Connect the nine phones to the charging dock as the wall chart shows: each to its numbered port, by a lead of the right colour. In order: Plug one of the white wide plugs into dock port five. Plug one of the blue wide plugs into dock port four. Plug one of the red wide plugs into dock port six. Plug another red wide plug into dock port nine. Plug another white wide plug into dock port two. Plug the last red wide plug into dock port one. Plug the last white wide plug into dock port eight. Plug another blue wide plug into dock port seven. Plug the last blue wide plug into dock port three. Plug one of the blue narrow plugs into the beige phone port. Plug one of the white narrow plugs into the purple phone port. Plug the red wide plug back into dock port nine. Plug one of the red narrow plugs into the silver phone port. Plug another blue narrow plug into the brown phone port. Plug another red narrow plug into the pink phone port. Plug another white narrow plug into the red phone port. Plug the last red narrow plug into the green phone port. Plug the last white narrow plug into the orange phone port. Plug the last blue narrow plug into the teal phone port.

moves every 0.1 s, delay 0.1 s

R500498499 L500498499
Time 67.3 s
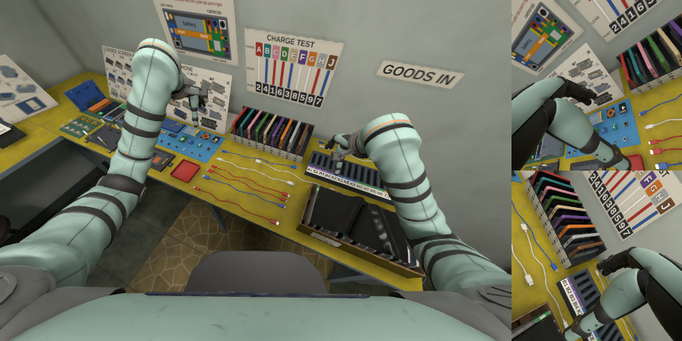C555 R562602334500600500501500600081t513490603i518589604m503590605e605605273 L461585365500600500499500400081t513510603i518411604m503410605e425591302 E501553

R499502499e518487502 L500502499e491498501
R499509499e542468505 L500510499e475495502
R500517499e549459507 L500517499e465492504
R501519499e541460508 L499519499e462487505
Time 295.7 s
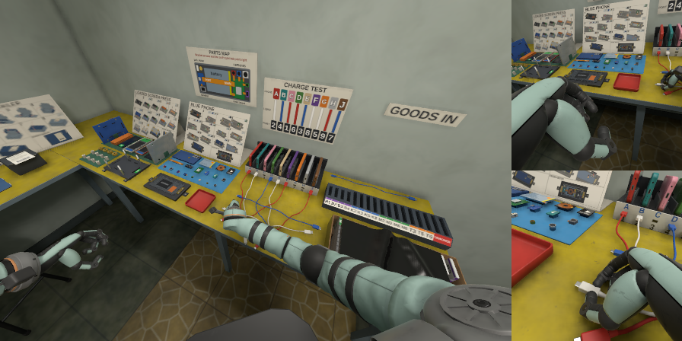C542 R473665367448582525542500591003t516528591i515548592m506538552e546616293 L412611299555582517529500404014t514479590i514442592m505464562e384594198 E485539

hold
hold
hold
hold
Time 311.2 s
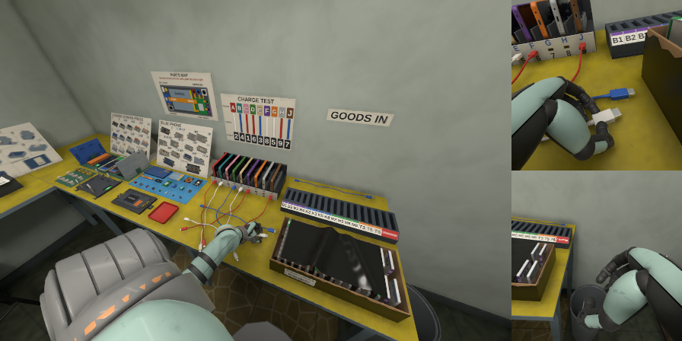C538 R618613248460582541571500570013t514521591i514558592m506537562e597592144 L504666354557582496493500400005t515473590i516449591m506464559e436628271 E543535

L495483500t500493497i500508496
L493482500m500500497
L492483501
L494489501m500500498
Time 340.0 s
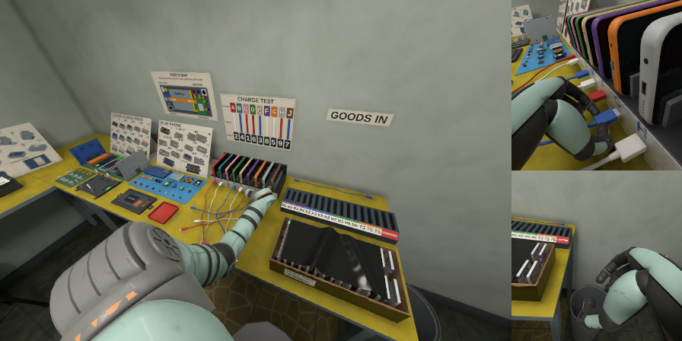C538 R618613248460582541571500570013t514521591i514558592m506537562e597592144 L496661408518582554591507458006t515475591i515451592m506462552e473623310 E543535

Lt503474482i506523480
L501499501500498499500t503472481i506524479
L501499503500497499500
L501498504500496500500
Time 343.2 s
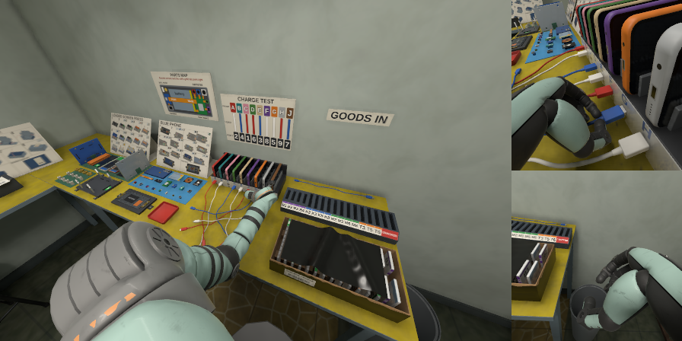C538 R618613248460582541571500570013t514521591i514558592m506537562e597592144 L496661406519582554594500467000t514469590i516453591m505464562e476624308 E543535

L501499505i499498501
L502499506
L503499506
L503499506t502501501
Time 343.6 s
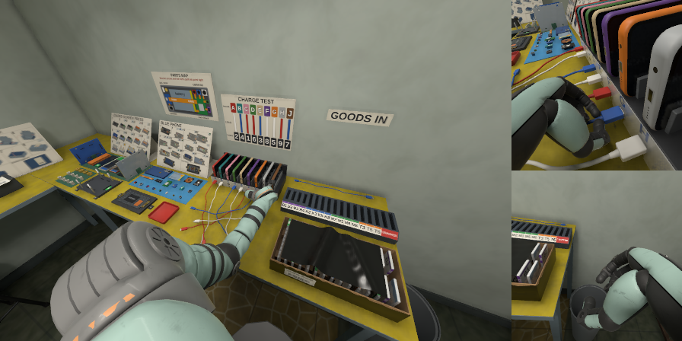C537 R618613248460582541571500570013t514521591i514558592m506537562e597592145 L496661408518582554595500467000t513468590i515452591m505463562e477623310 E543535

Li499499502
hold
hold
L501499502t503505501i499495502
L500498500500500500500t503513503i498488502
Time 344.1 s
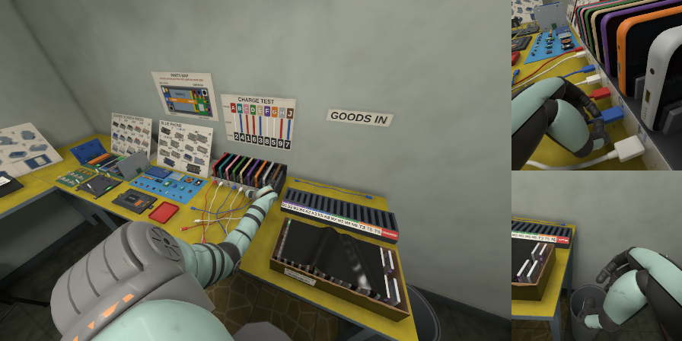C537 R618613248460582541571500570013t514521591i514558592m506537562e597592145 L497661408518582555595500467000t513468590i515452591m505463562e477623310 E543535

L499499500t503516502i498486501
L499497499t503515502i499491500
L497488492t500505499i500499499
L496479485500501500500t498502499
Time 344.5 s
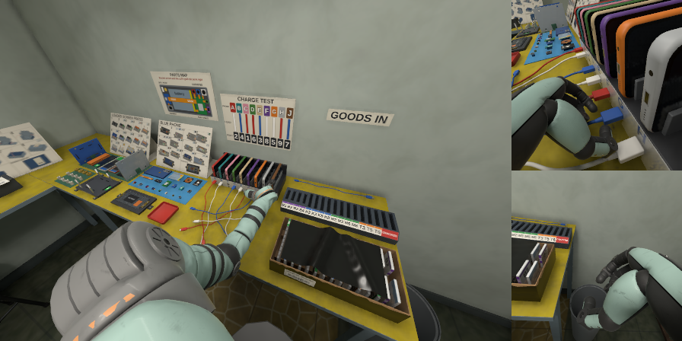C538 R618613248460582541571500570013t514521591i514558592m506537562e597592144 L496660406518582554595500467019t517483592i514439593m505463562e477624307 E543535

L496473483500506500500t498497499e488509485
L497472485500512500500t498497499e474508491
L498474487500516500500e467506495
L500477488500518500500i500501500e470504495
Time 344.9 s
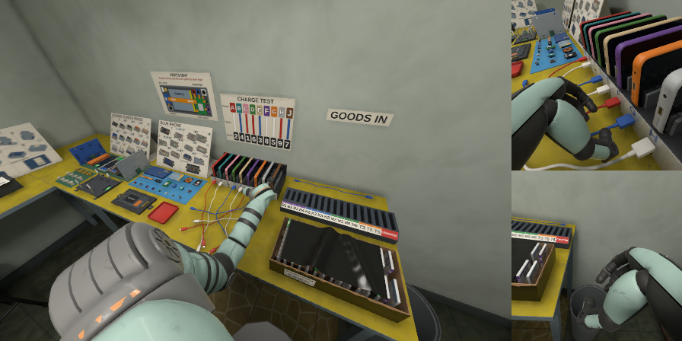C538 R618613248460582541571500570013t514521591i514558592m506537562e597592144 L495650401523582553591500459017t515481591i514441592m505463562e471627303 E543535

L501477489500519500500t500499500e474502495
L501476489500519500500t500499500e476501497
L501476489500519500500e477499499
L502477488500519500500e478498500
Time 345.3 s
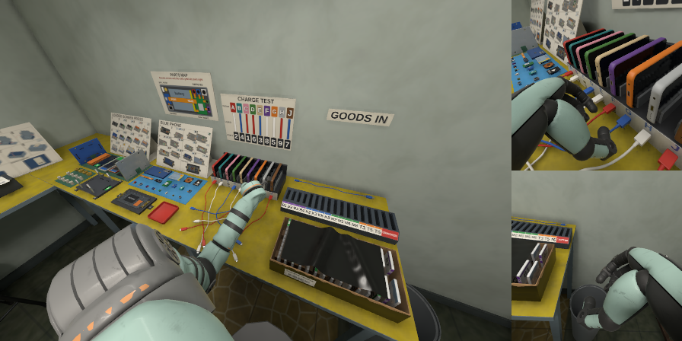C538 R618613248460582541571500570013t514521591i514558592m506537562e597592144 L496640395537582544576501435014t514479590i514442592m505463562e459628301 E543535

L503477488500519500500e479497501
L503478487499519499500e479496502
L504480485499519499500e479495502
L505481483500519500500
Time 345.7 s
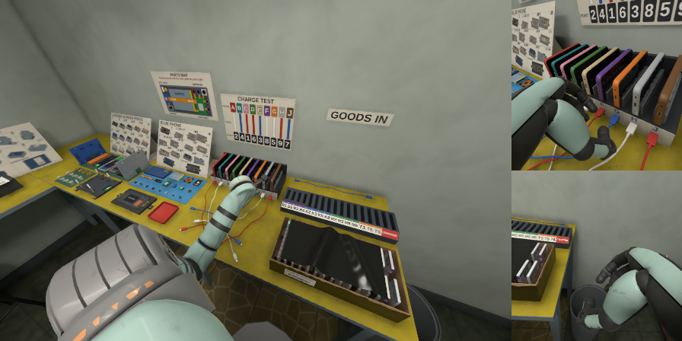C538 R618613248460582541571500570013t514521591i514558592m506537562e597592144 L498631389548582532555501416014t514479590i514442592m505463562e450627301 E543535

L505483482500519500500
L505484481500519499500
L506486480500518499500e476491504
L506488479499518500500e473488506
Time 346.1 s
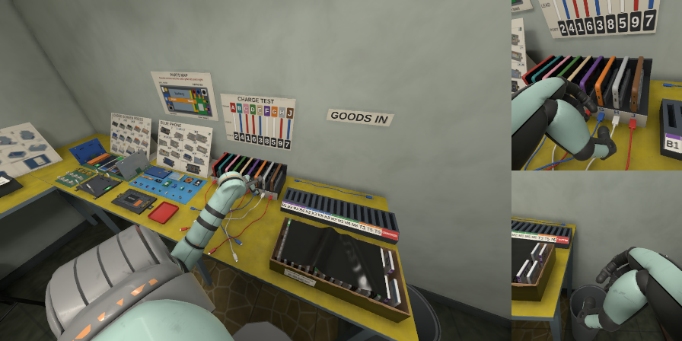C538 R618613248460582541571500570013t514521591i514558592m506537562e597592144 L502623380555582515525501403014t514479590i514442592m505463562e438623302 E543535

L507490479499519500500
L507491478499519499500
L507492478499519499500
L508493478500519499500
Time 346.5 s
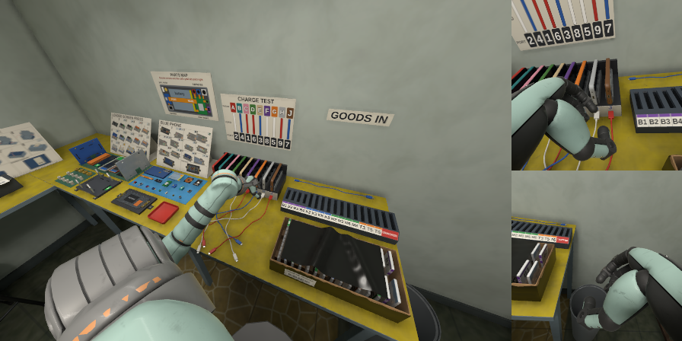C538 R618613248460582541571500570013t514521591i514558592m506537562e597592144 L505619370557582499497500400014t514479590i514442592m505463562e430619303 E543535

L508493478500519500500
L508493478499519500500
L508493478499519500500
L508493478499519499500
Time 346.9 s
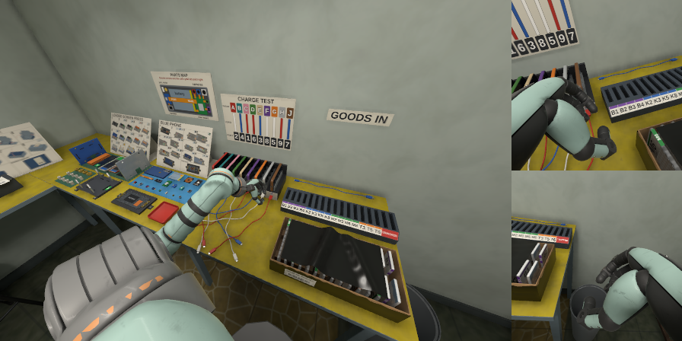C538 R618613248460582541571500570013t514521591i514558592m506537562e597592144 L509617361555582484472500404014t514479590i514442592m505463562e426616305 E543535

L508493478500519499500e496493507
L508493478500518500500e498494508
L508493478499518500500e499493509
L507493480499516500500
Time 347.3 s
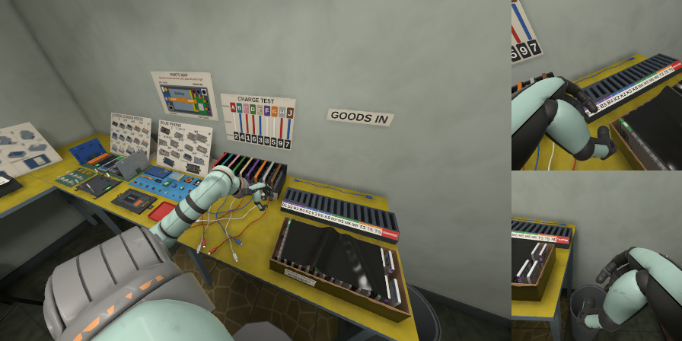C538 R618613248460582541571500570013t514521591i514558592m506537562e597592144 L512614350548582470446501416014t514479590i514442592m505463562e423612308 E543535

L504495488500510500500
hold
hold
hold
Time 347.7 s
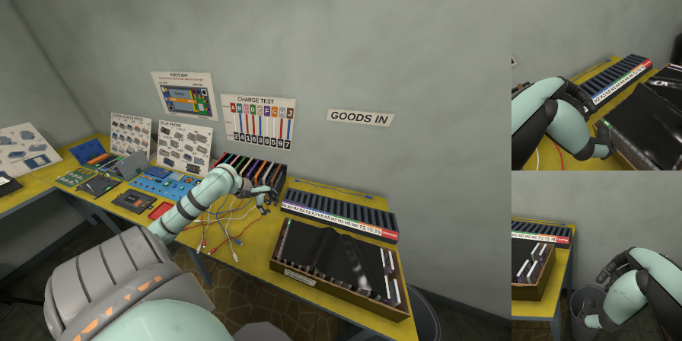C538 R618613248460582541571500570013t514521591i514558592m506537562e597592144 L514613345543582462434500425014t514479590i514442592m505463562e423611311 E543535

hold
B500500499
B502501493
B506502482
B510503468
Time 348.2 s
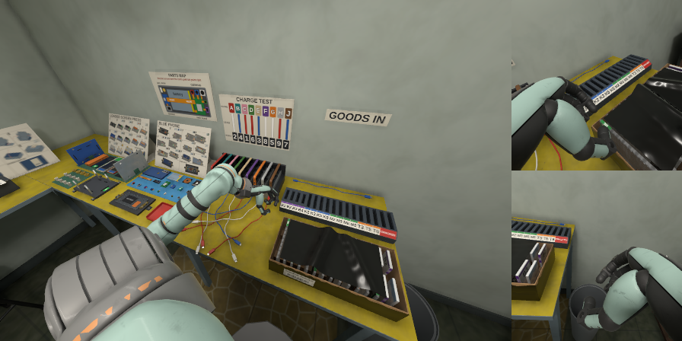C537 R618613248460582541571500570013t514521591i514558592m506537562e598592145 L514613345543582462434500425014t514479590i514442592m505463562e423611311 E543535

B513503456
B517504446
B520505438
B521505431
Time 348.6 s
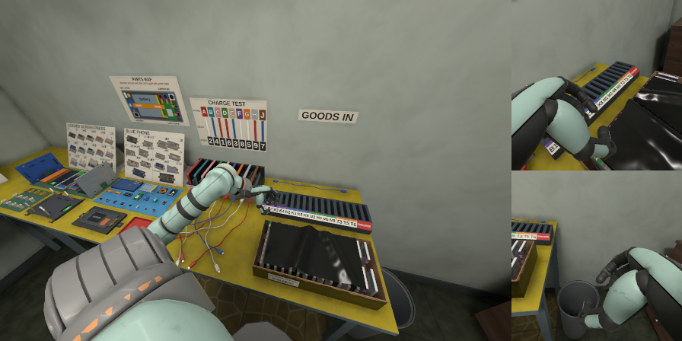C538 R618613248460582541571500570013t514521591i514558592m506537562e597592145 L514613345543582462434500425014t514479590i514442592m505463562e423611311 E543535

B522505426
B523506425
B523506427
B521505430
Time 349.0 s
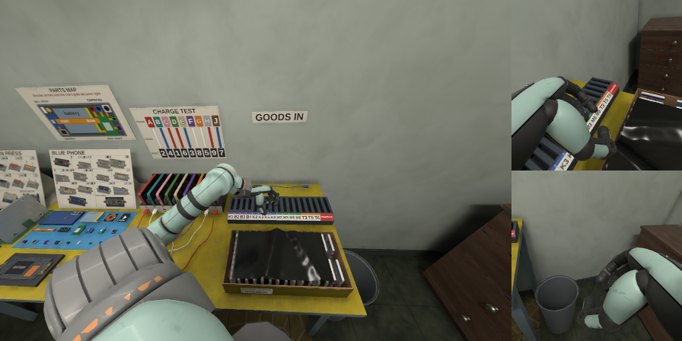C538 R618613248460582541571500570013t514521591i514558592m506537562e599592146 L514613345543582462434500425014t514479590i514442592m505463562e420611307 E543535

B519505436
B517504444
B515504454
B511503465
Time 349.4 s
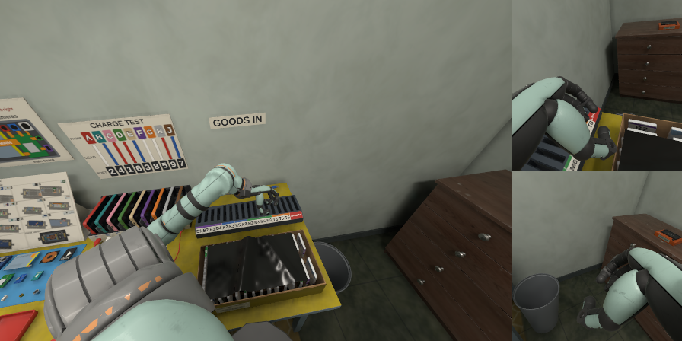C538 R618613248460582541571500570013t514521591i514558592m506537562e597592144 L514613344543582462434500425014t514479590i514442592m505463562e423611310 E543535

B506502478
hold
hold
hold
